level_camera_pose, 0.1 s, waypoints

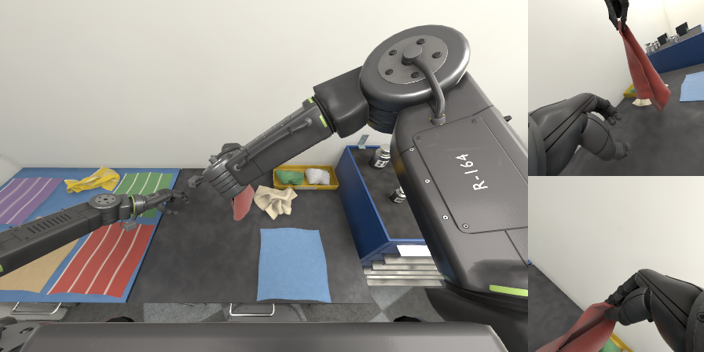R -95 384 368, -3 93 37, -8 -37 92, 0, tips 13 30 105, 22 40 105, 6 40 105, -9 36 47, -18 35 43. L -300 558 321, 42 90 9, -58 34 -74, 37, tips 12 -14 104, 20 -64 105, 5 -64 105, -8 -34 56, -18 -33 50. Base. Head 0 50. Camera 1527, 0 77 64, 100 0 0
R476596342497593537492463592000t500500500i500500500m500500500r500500500l500500500 L425640330542590509442534426037t500500500i500500500m500500500r500500500l500500500 B500500500 E500500

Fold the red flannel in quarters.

R477596342499593537497463593000t501519492i495491496m497492495 L427640329543590509458529414037r500500499 B501499500 E501500
